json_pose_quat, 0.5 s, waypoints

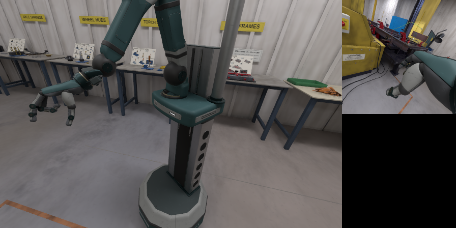R 561 2 1069, 40 23 -89, 88 -38 29, 49, tips 15 3 124, 15 90 125, 6 43 74. Base. Camera 530 519 1313, -58 -66 -48, -77 64 5
{"arm": {"position": [0.561, 0.002, 1.069], "rotation": [0.020, 0.797, 0.556, 0.237], "gripper": 0.049, "thumb": [0.015, 0.003, 0.124], "index": [0.015, 0.090, 0.125], "middle": [0.006, 0.043, 0.074]}, "base": [0.000, 0.000, 0.000]}

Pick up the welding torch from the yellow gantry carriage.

{"arm": {"position": [0.560, 0.000, 1.069], "rotation": [0.019, 0.796, 0.557, 0.237]}, "base": [0.053, 0.000, 0.010]}
